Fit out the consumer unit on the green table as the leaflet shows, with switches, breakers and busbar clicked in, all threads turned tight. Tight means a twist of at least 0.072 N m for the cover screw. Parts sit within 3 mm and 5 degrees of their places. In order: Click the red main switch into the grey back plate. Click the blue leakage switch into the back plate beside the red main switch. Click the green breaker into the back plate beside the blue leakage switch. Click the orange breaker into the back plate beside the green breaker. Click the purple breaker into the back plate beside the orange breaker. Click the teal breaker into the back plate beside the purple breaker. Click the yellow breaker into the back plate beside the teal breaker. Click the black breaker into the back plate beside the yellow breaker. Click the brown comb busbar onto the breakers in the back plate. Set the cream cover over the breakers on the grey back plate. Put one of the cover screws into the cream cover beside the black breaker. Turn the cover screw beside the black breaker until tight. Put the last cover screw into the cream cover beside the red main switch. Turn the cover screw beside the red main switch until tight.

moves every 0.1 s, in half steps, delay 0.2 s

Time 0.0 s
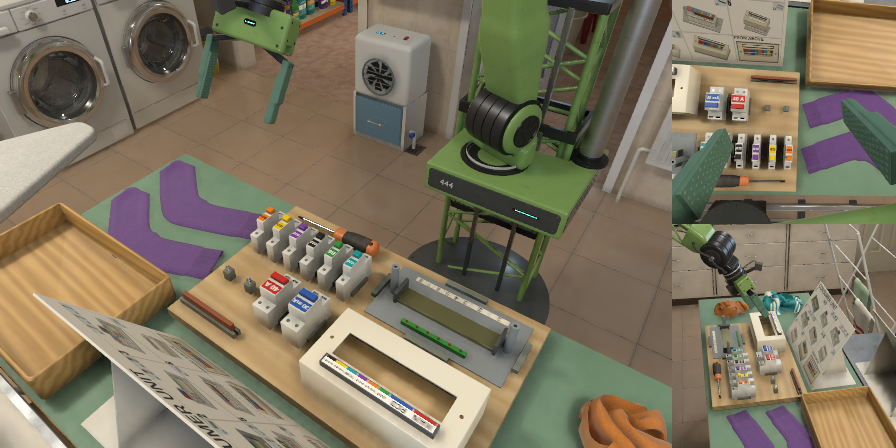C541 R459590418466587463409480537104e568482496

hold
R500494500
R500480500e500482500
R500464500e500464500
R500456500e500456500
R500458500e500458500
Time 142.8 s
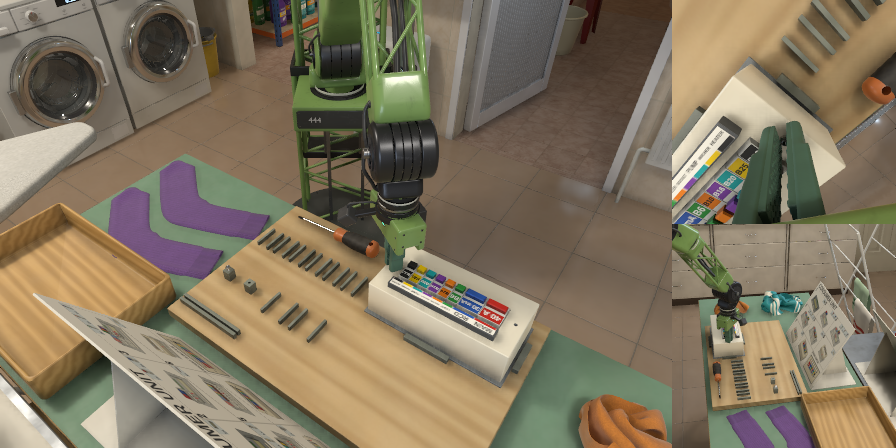C541 R520660399500600500482500598008e512512477

R501500503500582500500
R501500503500580500500
R502500504500580500500
R502500504500580500500
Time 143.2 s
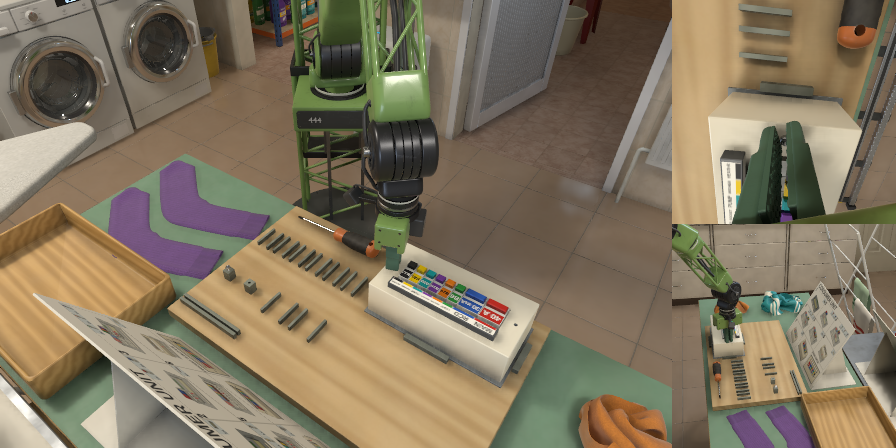C541 R520660400500600500537500593008e512512477

R503500502500578500500
R503500502500576500500
R503500502500578500500
R503500502500578500500
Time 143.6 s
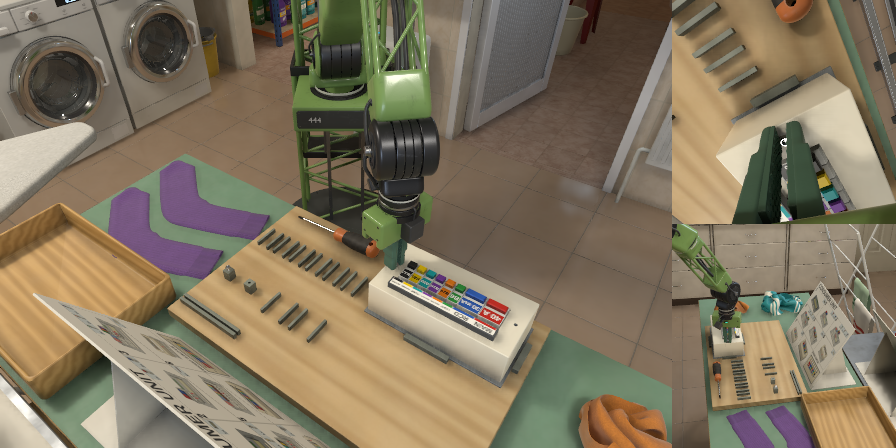C541 R521660400500600500587500549008e512512478

R504500500500576500500
R504500500500576500500
R504500500499578497500
R504500500499578497500
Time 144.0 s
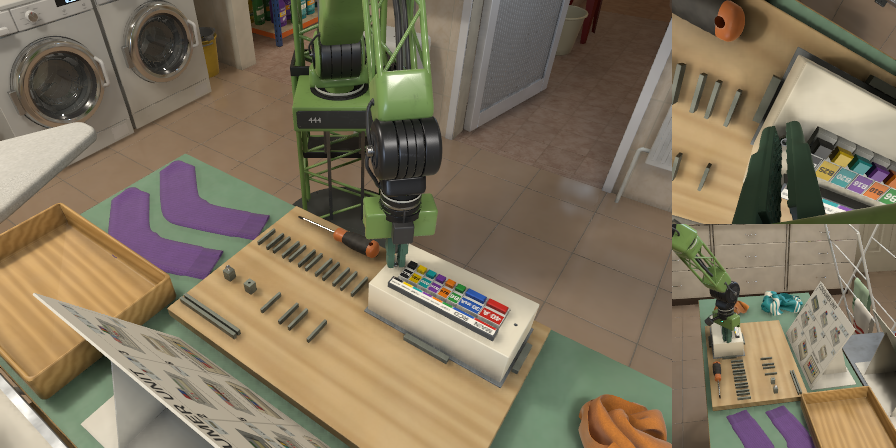C541 R522660400500600500600500491008e513512478

R503498499500576500500
R502498501500558500510
R502498501500528500506
hold
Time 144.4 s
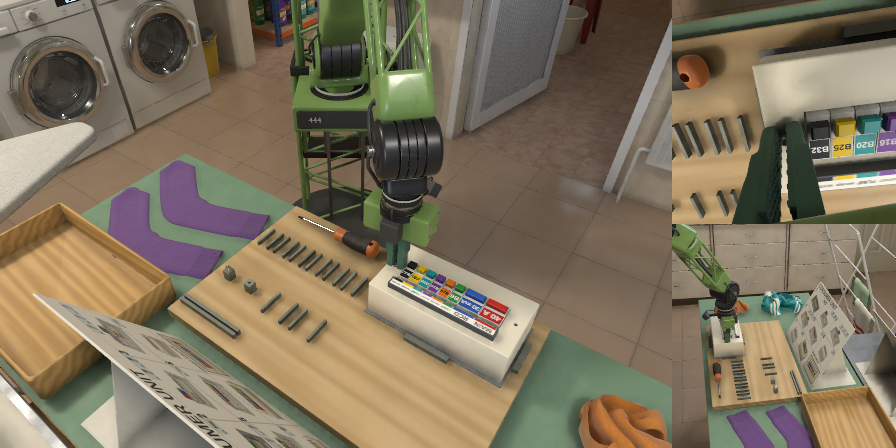C541 R522660400500600500583500444008e513512478

hold
R497500501500482500500
R497500501500450500500
R497500501500428500500
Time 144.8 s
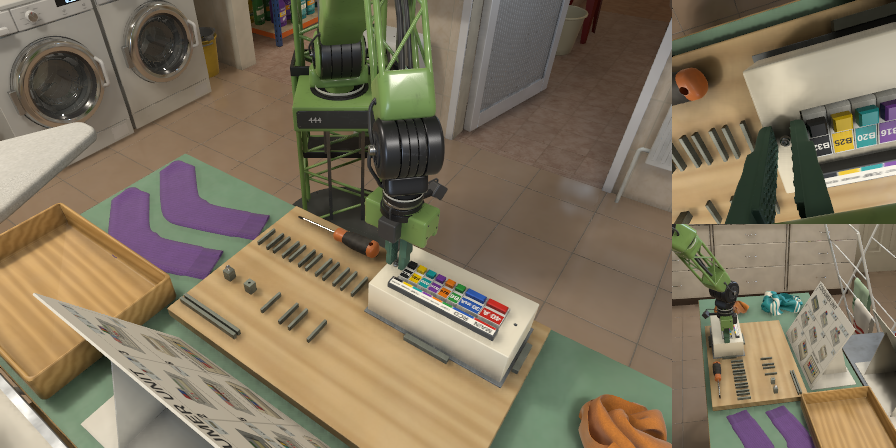C541 R522660400500600500582500443014e513512478

R497500501500422500500
R496500502500424500500
R497500501500424500500
R497500498500422500500
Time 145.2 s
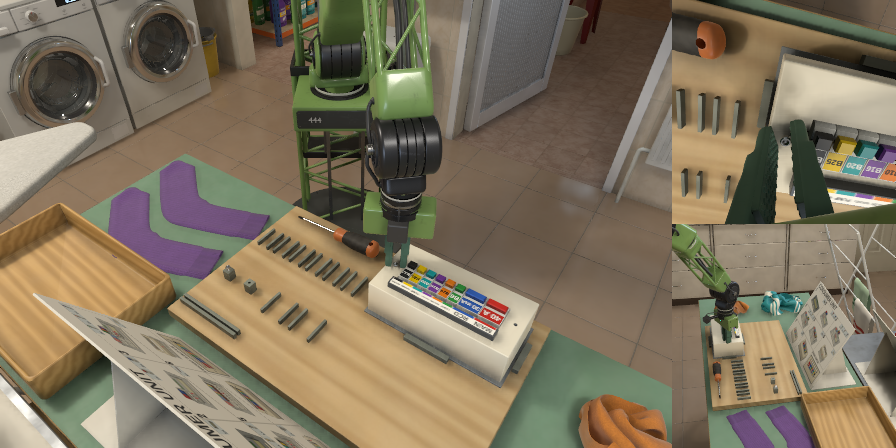C541 R521660401500600500600500496014e513512478

R497500498500422500500
R497500501500424500500
R498500499500424500500
R498500496500422500500
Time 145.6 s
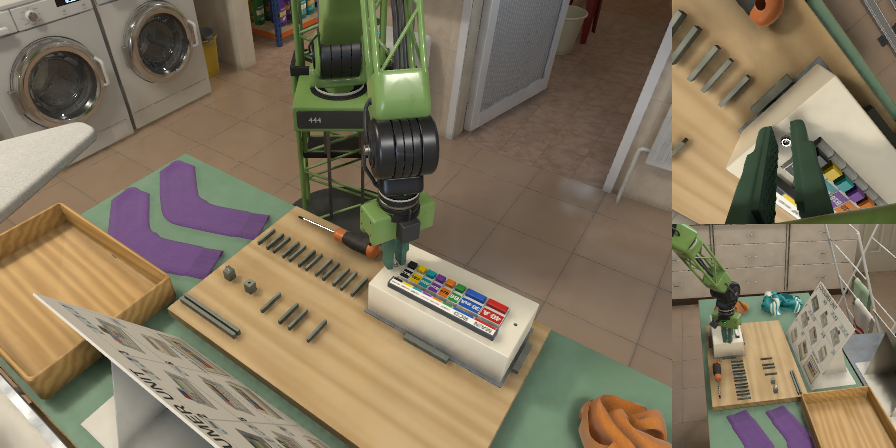C541 R521660400500600500588500547014e512512478

R498500496500420500500
R498500499500420500500
R499500497500420500500
R499500497500418500500
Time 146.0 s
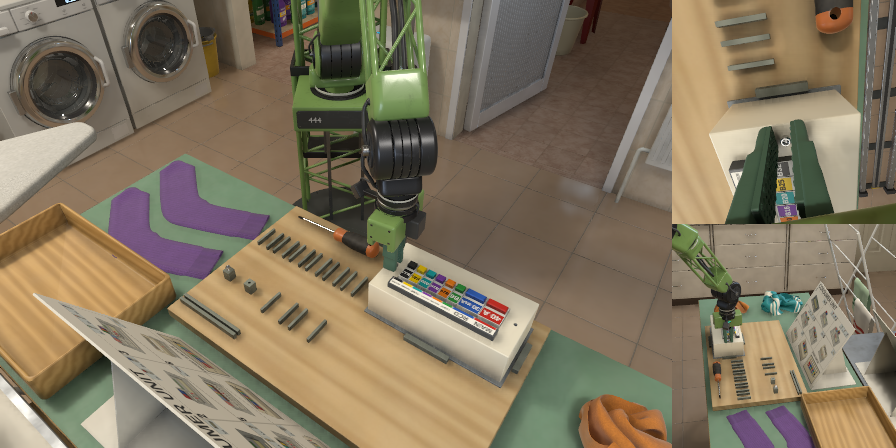C541 R520660400500600500546500589014e512512478

R499500497500418500500
R500500496500420500500
R500500496500420500500
R502500497499418502500
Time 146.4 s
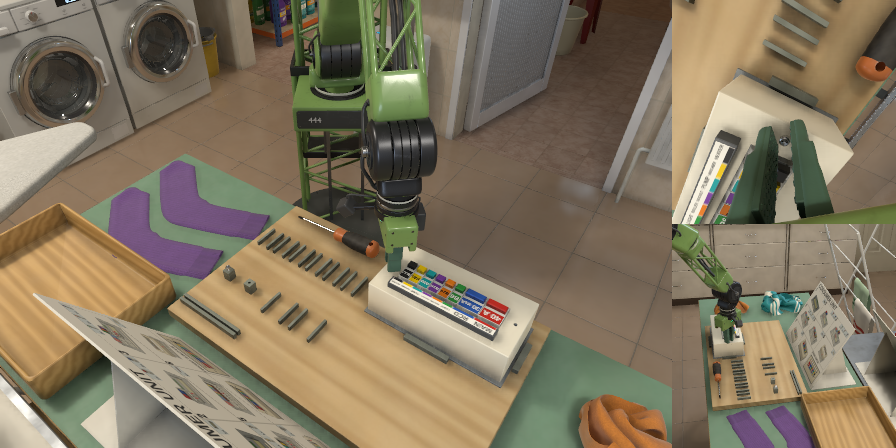C541 R520660399500600500477500597014e512512477

R502500497499418502500
R504500498500426500500
R501500498500454500500
R500500500
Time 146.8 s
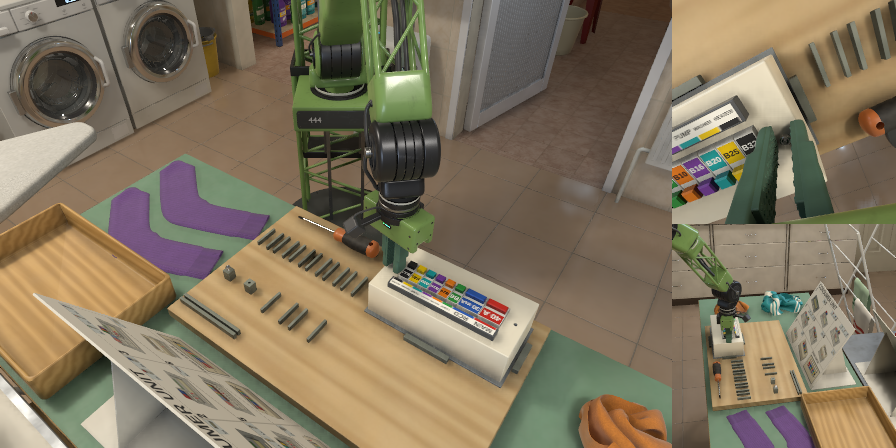C541 R521660398500600500425500567014e512513477

hold
hold
R500502500
R500502500500500500486
R501502498
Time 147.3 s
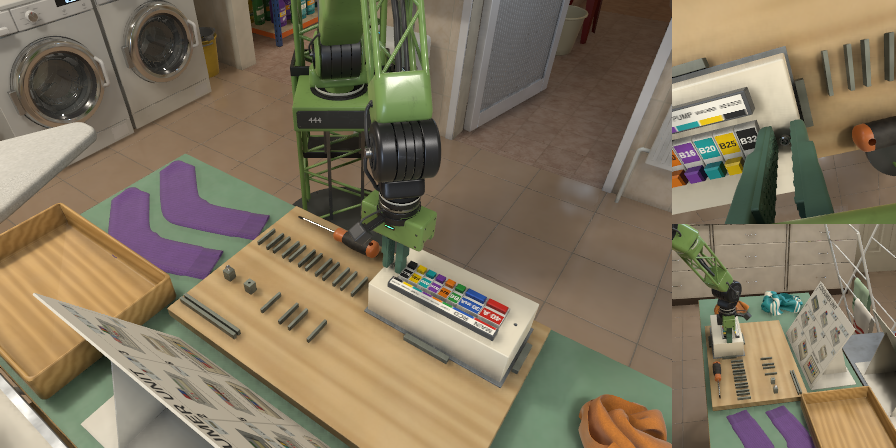C541 R521660398500600500421500561014e512513477

hold
hold
hold
hold
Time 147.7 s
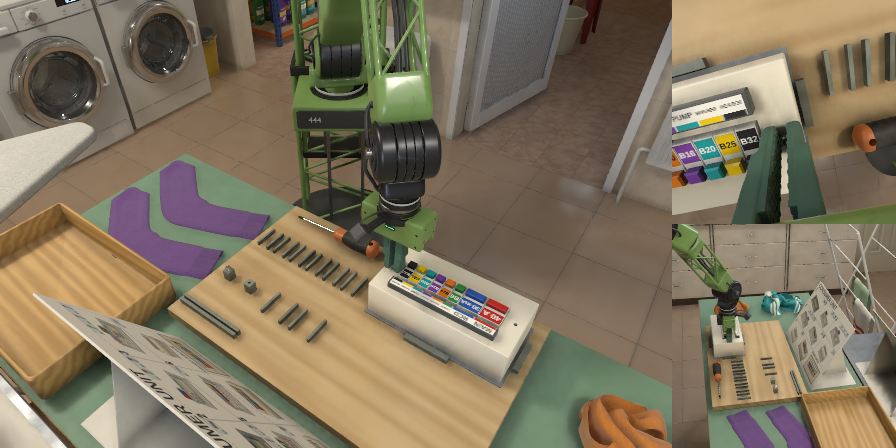C541 R521660398500600500421500561008e512513477

R500502500500506500500
R500502500500536500500
R499502502500566500500
R499502502500578500500
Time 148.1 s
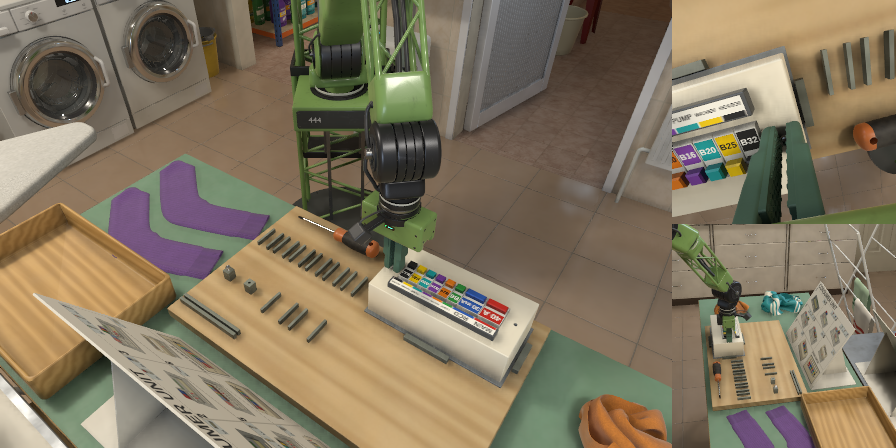C541 R521660398500600500429500570007e512513477

R499502502500582500500
R501502503500582500500
R501502503500582500500
R501502503500582500500
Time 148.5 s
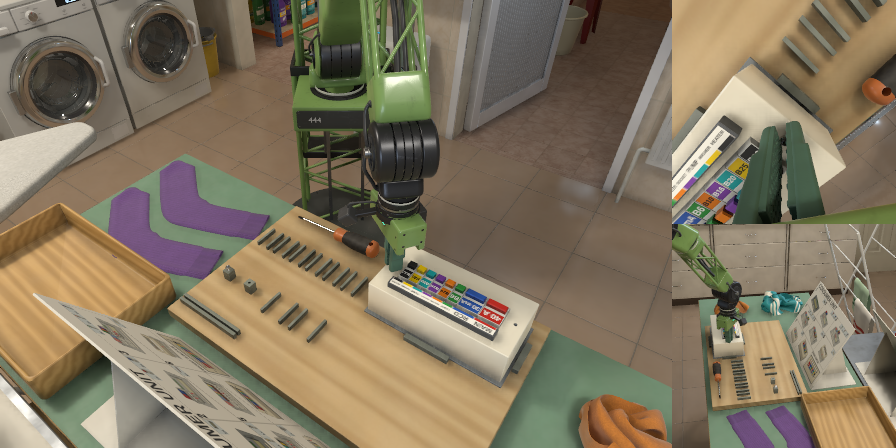C541 R520660399500600500482500598007e512512477

R501502503500582500500
R502502504500582500500
R502502504500582500500
R502502504500580500500
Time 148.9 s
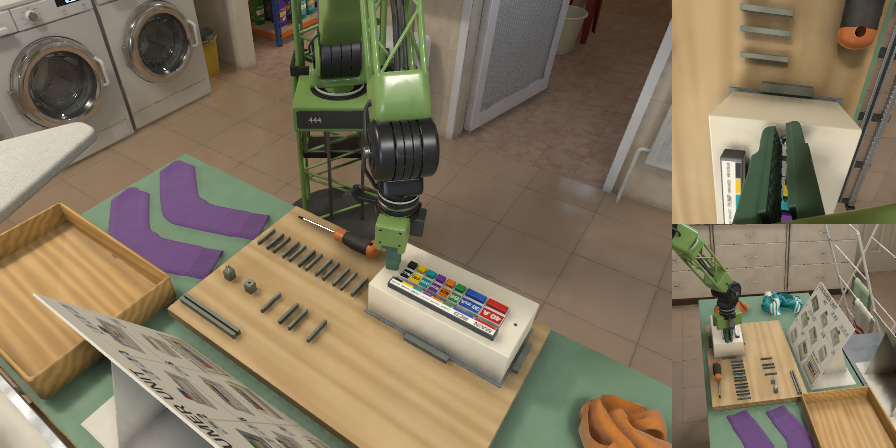C541 R520660400500600500536500593007e512512477

R502502504500580500500
R503502502500578500500
R503502502501578498500
R503502502501578498500
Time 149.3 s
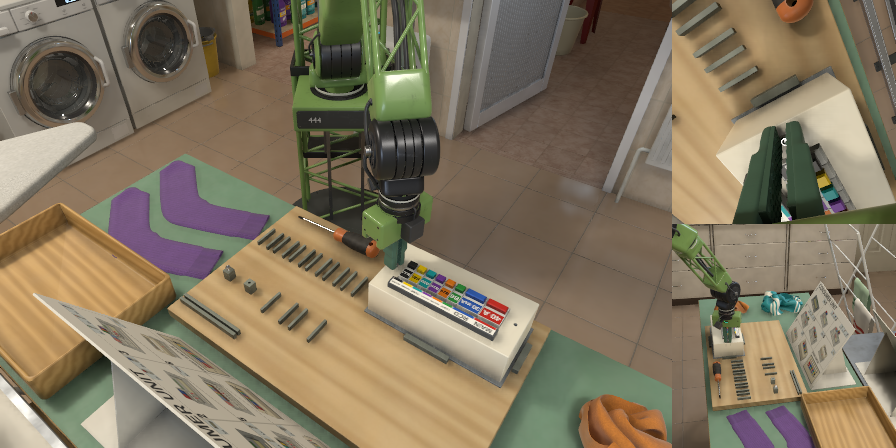C541 R521660400500600500583500555007e512512478

R503502502500578500500
R504502500500578500500
R504502500500578500500
R504502500500578500500
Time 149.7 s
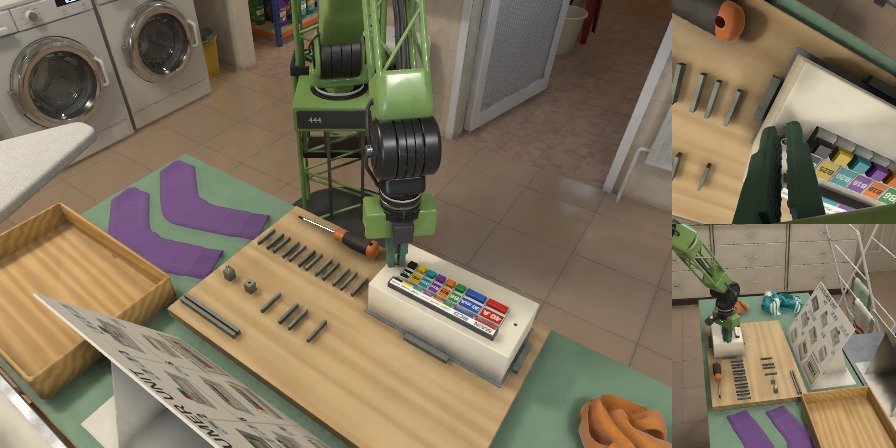C541 R522660400500600500600500491008e513512478

R505502499500578500500
R504502498501560498500
R501502498499528497500
hold
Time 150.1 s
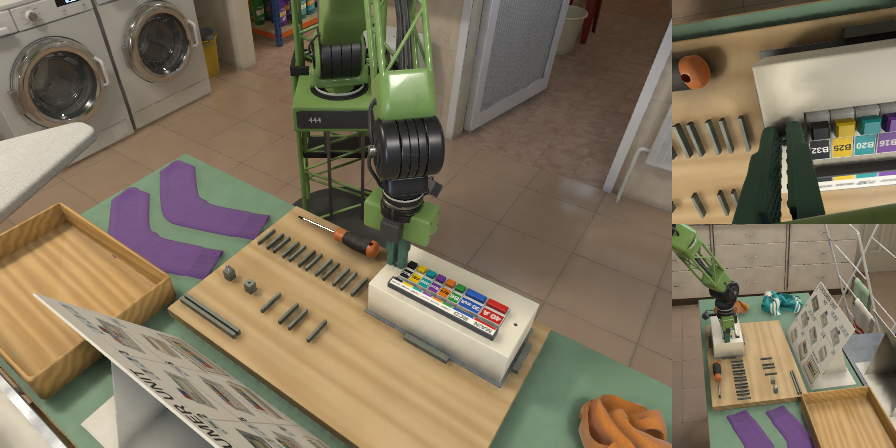C541 R522660400500600500581500441007e513512478

hold
hold
R500500500500500500510
R500500500500500500506
hold
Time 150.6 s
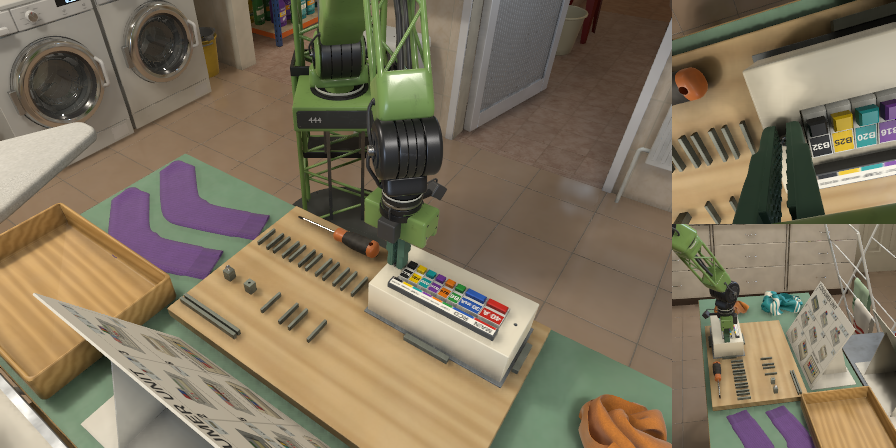C541 R522660400500600500579500439008e513512478

hold
hold
hold
R497478501
R492456502500496500500
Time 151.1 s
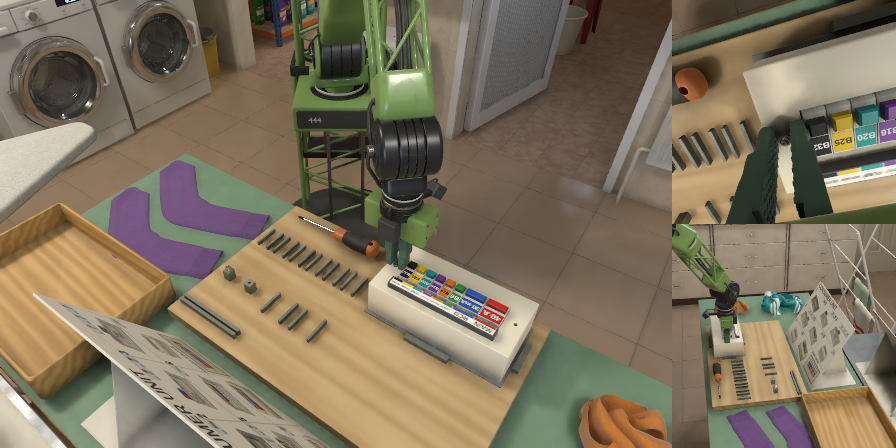C541 R522660400500600500579500439013e513512478

R473458507500486500500
R449478507500476500511
R423492507500462500500
R404496512500452500500
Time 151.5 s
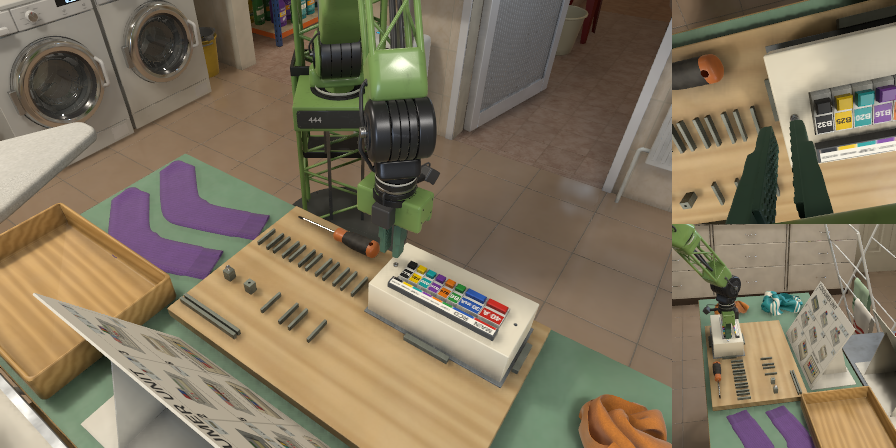C541 R516653401501600500585499447015e509507482

R394498513500448500500
R394500513499446502500
R394500513499446502500
R394502513502446501500
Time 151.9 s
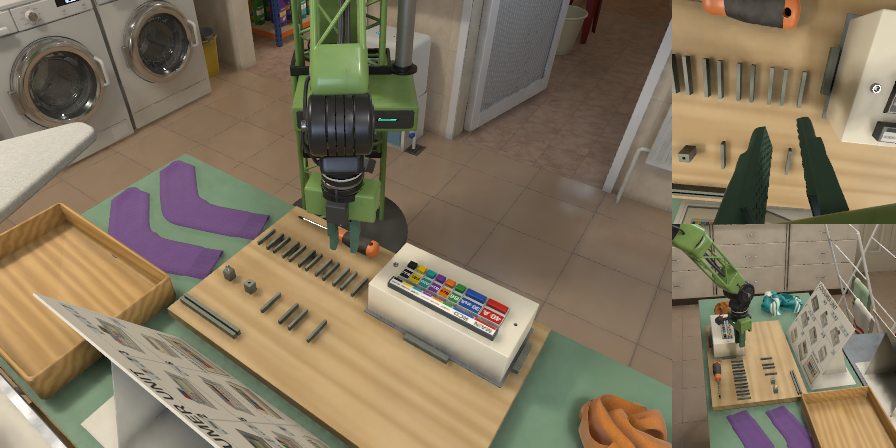C541 R494652404501600499599499484024e496506484

R394500513502446501500
R396502514499448502500
R396510514499450502500
R399524512500450500500
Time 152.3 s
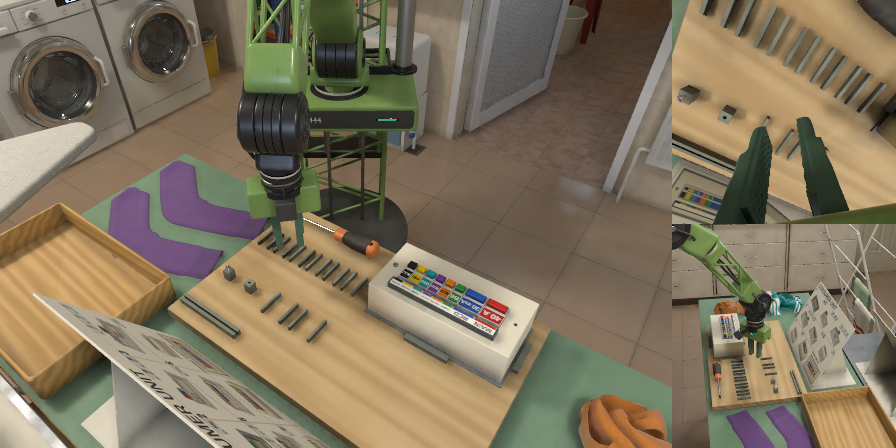C541 R470652407500600500597500525024e482505486

R408544510500456500500
R422556509499466502500
R445552506499476502500
R465538504502484501500
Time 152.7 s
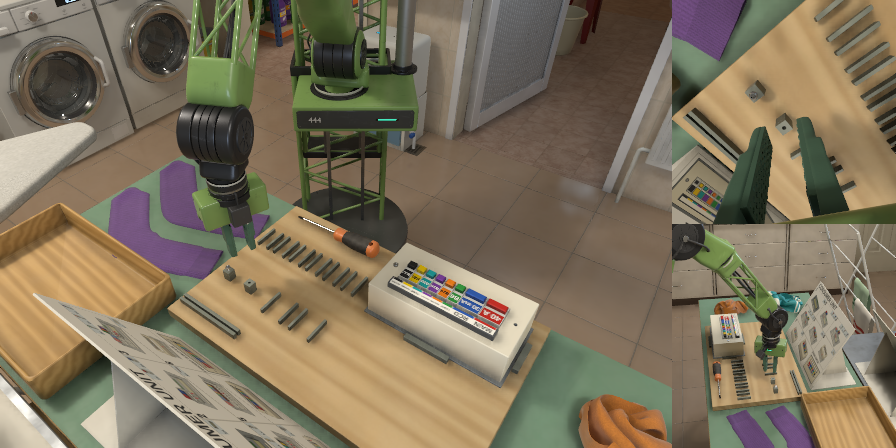C541 R452659409501600500585500552024e472508484

R484518504
R495508501
R500500500
hold
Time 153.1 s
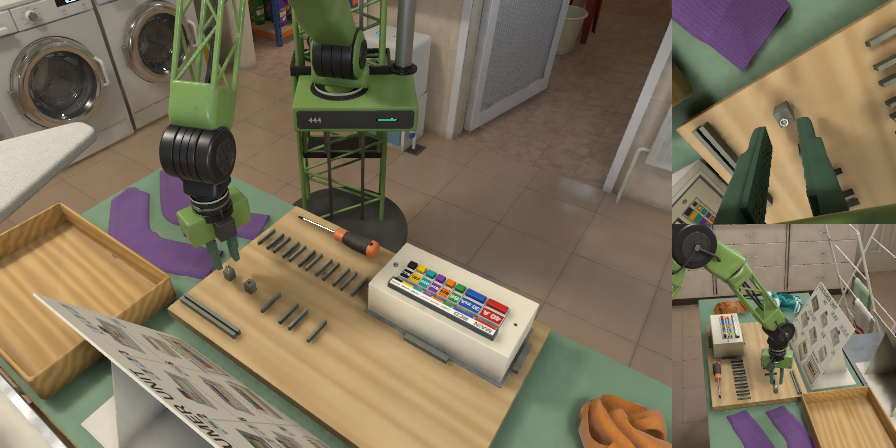C541 R445667410501600500579499561024e466514480

R501502498499500502492
R503510499
R504520498
R502524497
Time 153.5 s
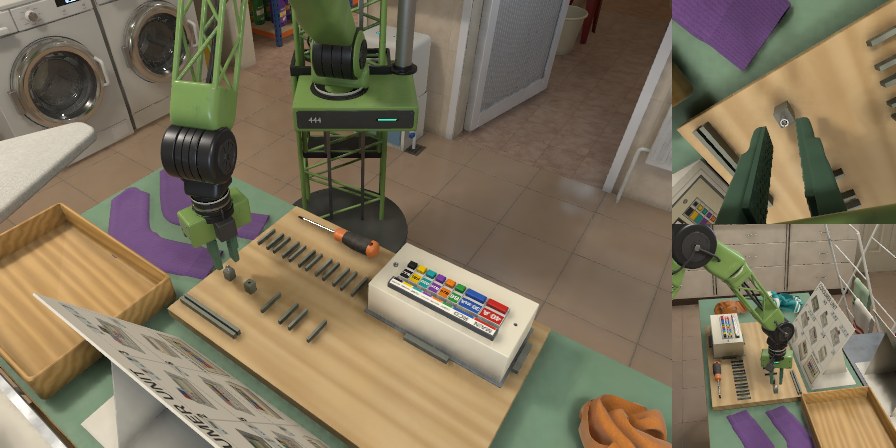C541 R445667410500600500580500561018e466514480

R501522498
R500514500
hold
hold
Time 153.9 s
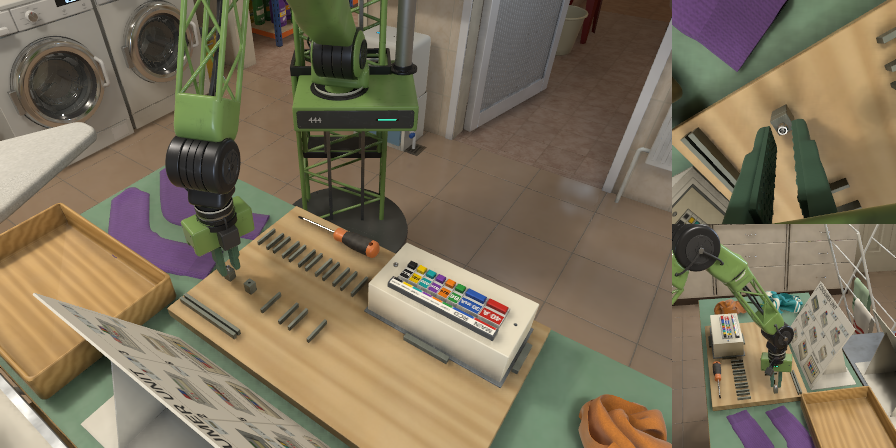C541 R445672410500600500580500561016e465516477

R500500500498500499484
hold
R500500500500500500500
hold
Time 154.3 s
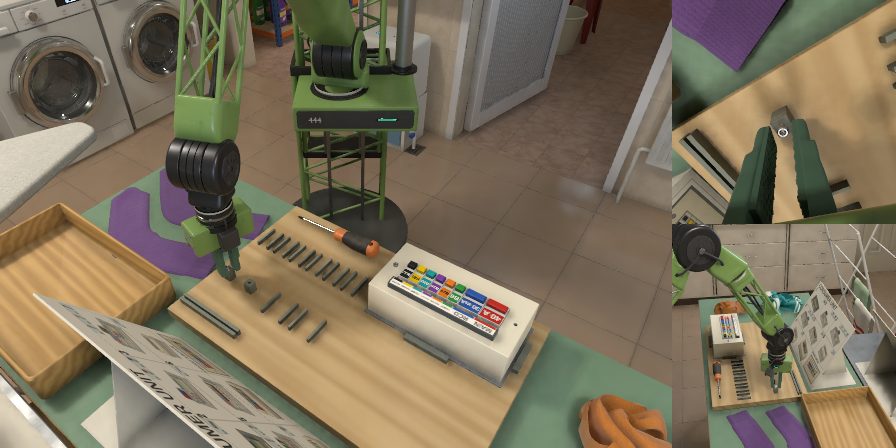C541 R445672410500600499580500561016e465516477

hold
hold
hold
hold
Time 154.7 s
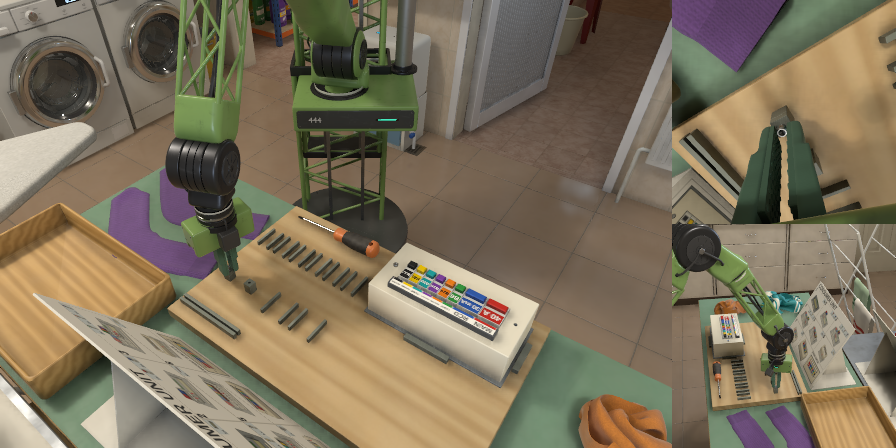C541 R445672410500600499580500561008e465517477

hold
hold
R502476501
R505450499500496500500
R517426494500484500500
